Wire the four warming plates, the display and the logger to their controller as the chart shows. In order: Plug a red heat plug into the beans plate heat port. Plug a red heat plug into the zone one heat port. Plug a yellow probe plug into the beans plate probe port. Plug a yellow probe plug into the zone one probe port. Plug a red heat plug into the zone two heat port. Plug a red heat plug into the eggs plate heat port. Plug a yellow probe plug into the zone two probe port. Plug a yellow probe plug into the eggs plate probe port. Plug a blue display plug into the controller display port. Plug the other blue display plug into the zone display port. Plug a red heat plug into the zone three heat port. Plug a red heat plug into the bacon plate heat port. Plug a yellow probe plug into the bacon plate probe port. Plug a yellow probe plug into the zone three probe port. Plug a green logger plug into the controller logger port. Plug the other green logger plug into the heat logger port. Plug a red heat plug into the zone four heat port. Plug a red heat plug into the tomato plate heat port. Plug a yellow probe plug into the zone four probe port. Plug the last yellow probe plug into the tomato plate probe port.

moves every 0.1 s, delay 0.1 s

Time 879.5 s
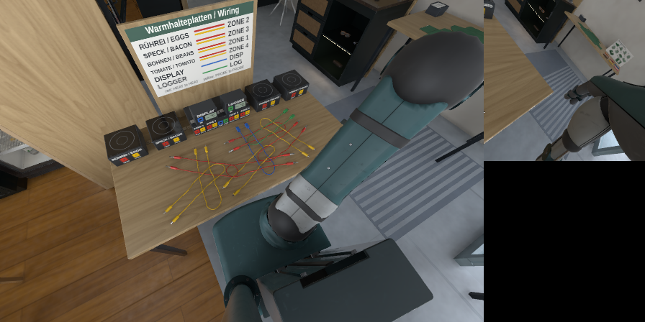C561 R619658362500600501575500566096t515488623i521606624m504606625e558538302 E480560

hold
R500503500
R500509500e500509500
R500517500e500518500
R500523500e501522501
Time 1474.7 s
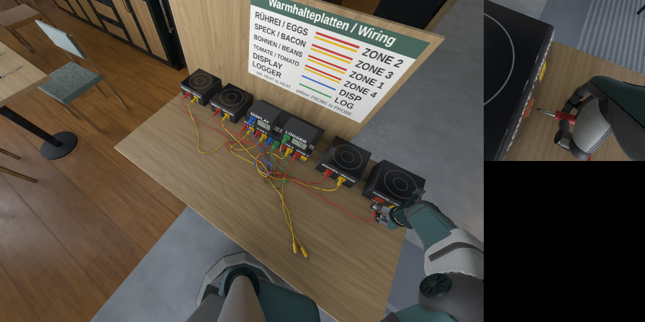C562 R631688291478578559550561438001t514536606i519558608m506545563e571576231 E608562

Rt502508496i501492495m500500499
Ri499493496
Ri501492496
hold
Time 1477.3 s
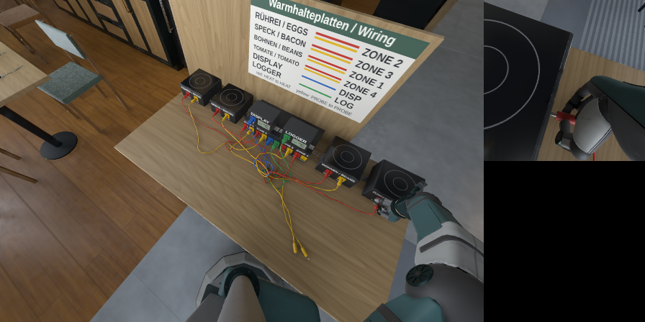C562 R636688298480577561548562438000t513536605i518558607m506545563e573582234 E608562

R506499509t506517491i503483489
R506498509i501484490
R505499508t508517491
hold
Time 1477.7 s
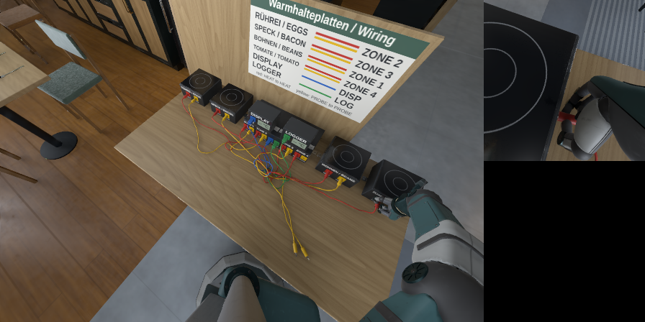C562 R637688300480577561548562438000t511537605i519558607m506545563e573584235 E608562

hold
R502499503
hold
R501499500
R500500498t506513494i502488493
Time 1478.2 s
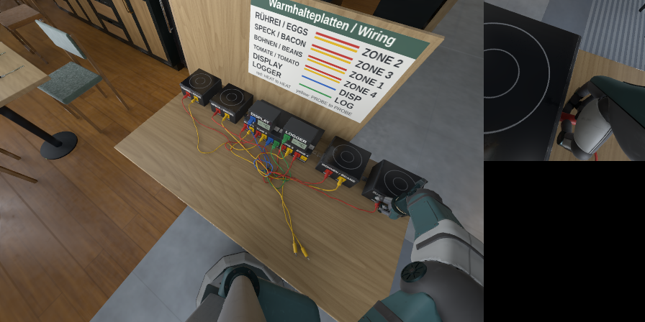C562 R637688300480577561548562438000t511537605i519558607m506545563e573585235 E608562

Rt502505498i501495498
Rt499499500i500501500
Rt499497500i499503500
Rt499496500i499505499
Rt503493502i499506500m500499505
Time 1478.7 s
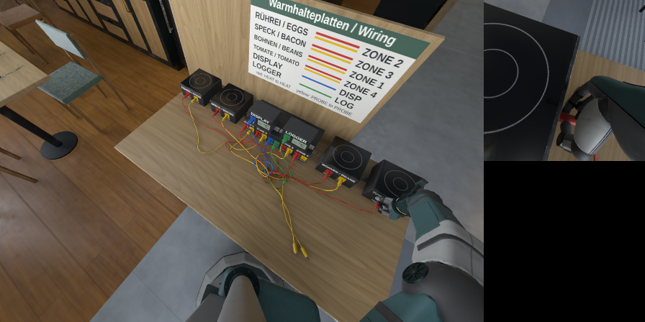C562 R637688300480577561549562438003t511534605i519560608m506545563e573584234 E608562

Rt506493502i499505500m500499506
Rt505496501m500500506
Rt504499499m500500506
Rt502501499m500500505
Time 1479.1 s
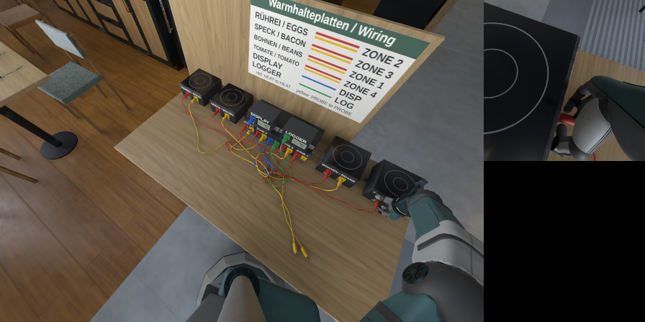C562 R637688300480577561549562438012t515528607i518566607m506544568e573584234 E608562

Rm500500502
Rm500500503
R500500500
Rm500500503
R499501499501499499500m499500503
